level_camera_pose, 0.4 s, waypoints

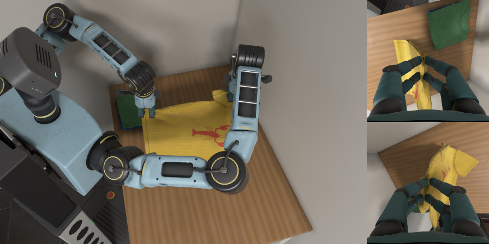R 174 716 612, 0 97 25, -1 25 -97, 0, tips 18 -5 131, 19 10 131, -19 0 129, -19 -16 129. L -119 787 614, 0 97 25, 1 -25 97, 0, tips 19 -2 129, 19 -17 129, -19 -20 129, -19 -4 128. Base. Camera 1033, 0 82 57, 100 -1 0
R544679403500597525499525403000t500500500i500500500m500500500r500500500 L470697404500597525501475597000t500500500i500500500m500500500r500500500 B500500500

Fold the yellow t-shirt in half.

R544678402500597526498526403001t501538469i500451450m500459454r500547461 L471695404500597526502474597000t500470474i500547462m500547464r500462456
